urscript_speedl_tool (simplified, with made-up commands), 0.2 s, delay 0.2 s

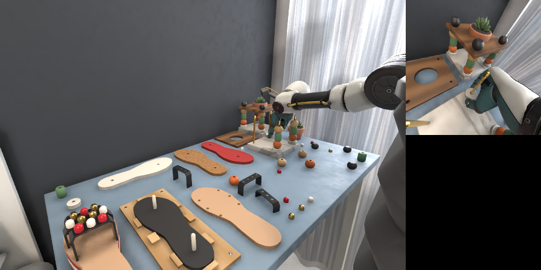R 273 306 858, -29 95 7, 28 2 96, 16, tips 16 24 124, 16 66 125, 7 45 63, -10 42 56, -22 42 51. Base. Camera 346, -1 33 94, 100 4 0

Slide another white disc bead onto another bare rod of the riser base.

speedl(in_tool([0.001, 0.000, -0.003, 0.00, 0.00, 0.00]), a=5)
rq_move(222)
set_thumb([-0.004, -0.047, 0.011])
set_index([-0.006, 0.047, 0.018])
set_middle([0.000, 0.000, 0.000])
set_ring([0.000, 0.000, 0.000])
set_little([0.000, 0.000, 0.000])
set_base([0.000, 0.000, 0.00])
